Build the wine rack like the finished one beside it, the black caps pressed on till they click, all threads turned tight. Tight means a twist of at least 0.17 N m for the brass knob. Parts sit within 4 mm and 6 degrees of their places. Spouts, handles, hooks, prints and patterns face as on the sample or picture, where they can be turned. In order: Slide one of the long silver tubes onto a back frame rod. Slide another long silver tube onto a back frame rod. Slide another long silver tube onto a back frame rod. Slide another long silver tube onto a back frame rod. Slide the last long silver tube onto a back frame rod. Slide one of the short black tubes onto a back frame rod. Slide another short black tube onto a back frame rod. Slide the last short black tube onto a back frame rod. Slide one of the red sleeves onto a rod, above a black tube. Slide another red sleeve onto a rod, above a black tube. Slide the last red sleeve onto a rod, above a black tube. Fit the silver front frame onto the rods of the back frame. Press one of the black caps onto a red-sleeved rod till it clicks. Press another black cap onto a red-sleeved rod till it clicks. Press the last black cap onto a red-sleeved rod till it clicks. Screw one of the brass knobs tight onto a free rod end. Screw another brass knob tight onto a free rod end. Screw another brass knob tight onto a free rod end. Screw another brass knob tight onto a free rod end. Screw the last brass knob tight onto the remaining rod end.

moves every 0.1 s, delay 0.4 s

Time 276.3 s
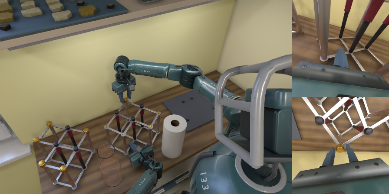C544 R472685438501600500438500422036e544635422 L477723397446529579582500557000e475677293

R499501501500501500482
hold
R499501500
hold
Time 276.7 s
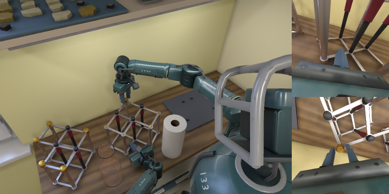C544 R472685438500600500446500416036e545635422 L477723397446529579582500557000e475677293

R499501500500503500500
R499501500500518500492
R499501500500535500500
R499501500500549500500
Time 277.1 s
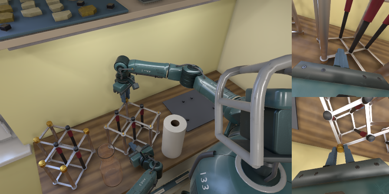C544 R472685438500600500445500416023e545635422 L477723397446529579582500557000e474677293

R499501500500555500500
R499501499500558500500
R499501499499559501500
R499501499499559501500
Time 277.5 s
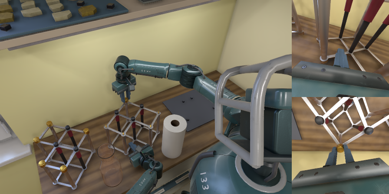C544 R472685438501600500415501447023e544635422 L477723397446529579582500557000e475677293

R499501500499560501500
R499501501500561500490
R500501501500561500490
R500501501500559500490
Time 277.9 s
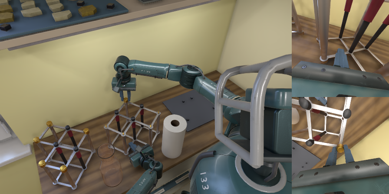C544 R472685438501600500401501515024e544635422 L477723397446529579582500557000e474677293

R500501501500558501500
R500501500500555501500
R500501500500547500500
R500501500500529500500
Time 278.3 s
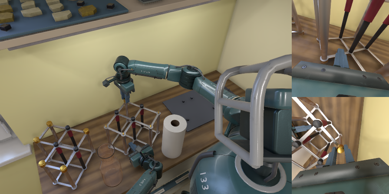C544 R472685438501600500445500584024e544636422 L477723397445529579582500557000e474677293

R499501500500512500500
hold
hold
hold
